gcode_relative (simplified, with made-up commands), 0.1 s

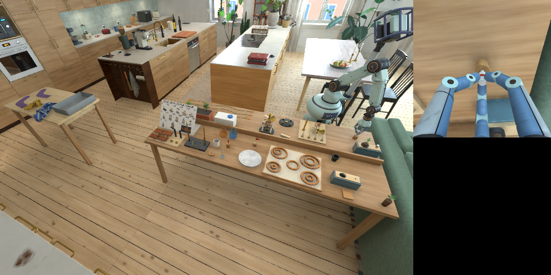R 357 107 79, 0 0 -100, 87 50 1, 10, tips 0 -13 146, 12 6 146, -12 6 147. Base. Camera 1652 -1252 1236, -75 -3 -66, 1 100 -5

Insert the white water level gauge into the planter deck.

G91 G1 X0.0 Y0.0 Z7.0 A0.0 B0.0 C0.0 S0.0
